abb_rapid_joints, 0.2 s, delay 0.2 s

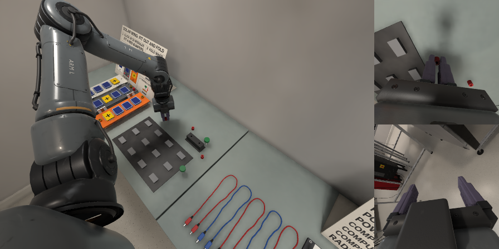R joints -55 56 -92 135 -72 -93 13, -416 -257 949, -78 -20 -59, 15 86 -49, 94. L joints 9 113 -51 105 -46 13 3, 256 630 822, 0 0 -100, 100 -9 0, 12. Torso joints 336. Base. Head 72 52. Camera 184 71 1462, 20 59 -78, 95 -32 0
T_ROB_R: MoveAbsJ [-54.7,56.0,-92.0,135.3,-72.1,-93.2,12.6], vmax, fine, tool0;
T_ROB_R: g_MoveTo 94.0;
T_ROB_L: MoveAbsJ [9.2,113.5,-50.6,105.3,-45.5,12.7,2.7], vmax, fine, tool0;
T_ROB_L: g_MoveTo 12.2;
Set_torso [335.6];
Set_base [0.0,0.0,0.0];
Set_head [71.5,51.7];

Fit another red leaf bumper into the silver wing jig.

T_ROB_R: MoveAbsJ [-54.7,56.0,-92.0,135.4,-72.1,-93.2,12.5], vmax, fine, tool0;
T_ROB_L: MoveAbsJ [15.2,119.3,-57.1,102.9,-45.8,19.8,14.5], vmax, fine, tool0;
T_ROB_L: g_MoveTo 0.0;
